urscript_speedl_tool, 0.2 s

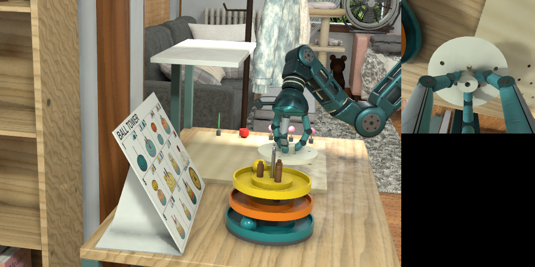R 255 454 1536, 1 100 0, 39 -1 92, 30, tips 0 -24 152, 20 11 152, -21 12 152. Base. Camera 585, 1 27 96, 100 -3 0

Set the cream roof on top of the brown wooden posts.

speedl(in_tool([-0.026, -0.191, -0.139, 0.00, 0.01, 0.14]), a=5)
rq_move(229)
set_thumb([0.000, 0.000, 0.000])
set_index([0.000, 0.000, 0.000])
set_middle([0.000, 0.000, 0.000])
set_base([0.000, 0.000, 0.00])
